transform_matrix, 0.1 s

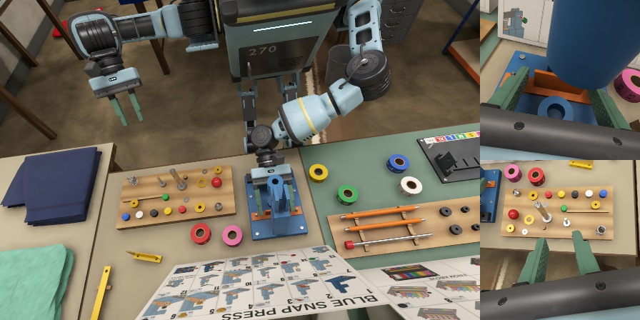R 384 -447 240, 61 14 -78, 23 -97 0, 32. L 616 -97 42, 91 0 -42, 0 -100 0, 78. Base. Camera 876 -165 734, -54 -2 -84, 11 99 -9
right matrix: 0.763 0.226 0.605 0.384 0.180 -0.974 0.137 -0.447 0.620 0.005 -0.784 0.240; gripper: 0.032
left matrix: 0.416 -0.003 0.909 0.616 -0.006 -1.000 -0.001 -0.097 0.909 -0.005 -0.416 0.042; gripper: 0.078
base: 0.000 0.000 0.000

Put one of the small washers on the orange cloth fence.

right matrix: 0.775 0.192 0.603 0.387 0.154 -0.981 0.114 -0.438 0.613 0.004 -0.790 0.231; gripper: 0.029
left matrix: 0.415 -0.003 0.910 0.604 -0.006 -1.000 -0.001 -0.096 0.910 -0.005 -0.415 0.048
